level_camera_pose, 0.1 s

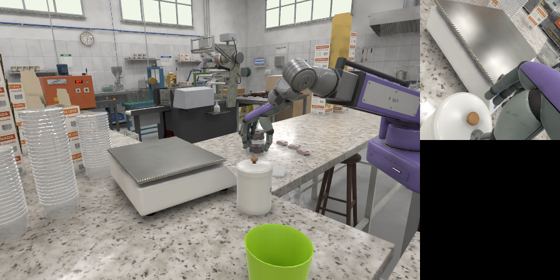R 127 222 731, 0 100 0, -83 0 56, 46, tips 15 17 122, 21 77 123, 4 78 123, -12 79 120, -28 80 107. Camera 1326, -1 26 96, 100 3 0
R532555433500600500417500556046t500500500i500500500m500500500r500500500l500500500

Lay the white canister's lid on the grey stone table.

R532560432500600500417500556037t500506500i500496500m500495500r500496500l500494501
